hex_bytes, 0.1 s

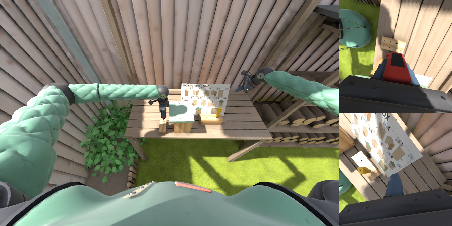R 513 580 663, -24 90 36, 45 -22 86, 0. L -45 687 534, 1 100 0, 0 0 100, 43. Base. Head 0 52. Camera 1644, 0 79 61, 100 0 0

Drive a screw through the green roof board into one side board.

800800800800800800FFF7F27FB800800800800B3C800800800800800
